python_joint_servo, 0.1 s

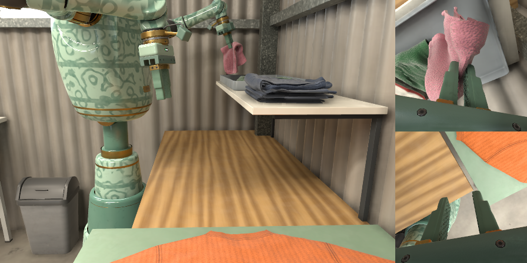R joints 70 81 -76 130 -134 98 22, 343 -351 1147, 14 -1 -99, -4 -100 1, 32. L joints 126 92 -103 87 122 -113 5, 378 626 1310, 33 7 -94, 41 89 21, 9. Torso joints 515. Base. Camera 607 -1060 1229, -23 94 -23, 97 24 0
right.servo_j([1.222, 1.414, -1.329, 2.268, -2.336, 1.715, 0.377])
right.gripper.move(0.032)
left.servo_j([2.204, 1.613, -1.792, 1.521, 2.128, -1.968, 0.079])
left.gripper.move(0.009)
torso.move(0.515)
base.move(0.000, 0.000, 0.000)

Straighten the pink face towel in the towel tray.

right.servo_j([1.226, 1.416, -1.326, 2.271, -2.334, 1.721, 0.374])
left.servo_j([2.203, 1.634, -1.771, 1.547, 2.138, -1.994, 0.246])
left.gripper.move(0.005)
torso.move(0.513)
